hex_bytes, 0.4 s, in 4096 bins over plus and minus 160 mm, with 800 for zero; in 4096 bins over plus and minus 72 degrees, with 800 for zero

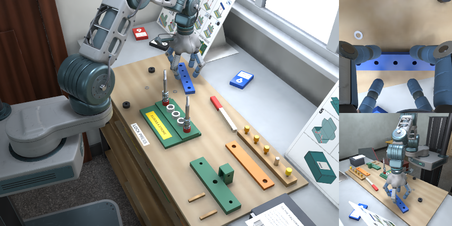R 45 769 1129, 0 100 0, 56 0 83, 71, tips 0 -45 157, 45 0 157, 0 45 157, -45 0 158. Base. Camera 826, -1 66 75, 100 2 0

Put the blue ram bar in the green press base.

7FF8018B68008008008E2800800800800800800800800800800800800800800800
